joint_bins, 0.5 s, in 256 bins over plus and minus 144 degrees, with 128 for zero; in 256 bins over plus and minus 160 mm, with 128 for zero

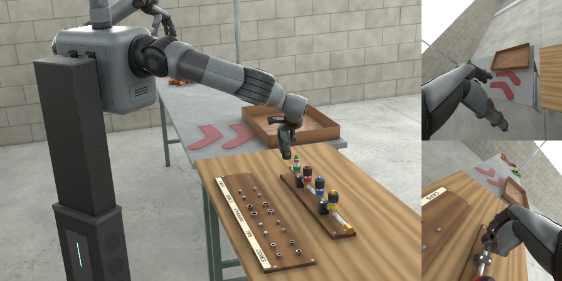R joints 14 76 -39 101 88 -36 -30, 518 -361 143, 0 -2 -100, 73 69 -2, 23, tips 17 25 124, 25 63 125, 6 65 125, -14 43 56. L joints 48 66 -19 123 63 -98 51, 560 230 530, 0 0 -100, -100 0 0, 96, tips 17 13 122, 29 -106 123, 6 -107 125, -18 -107 121. Torso joints 875. Base. Camera -1036 -1279 841, 73 59 -34, 61 -79 -7

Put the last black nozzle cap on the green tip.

143 116 129 104 141 100 89 21 129 129 128 128 128 128 128 128 128 128 128 128 128 128 128 128 128 128 128 255 128 128 128 128 128 128 128 128 128 128 128 128 128 128 128 128
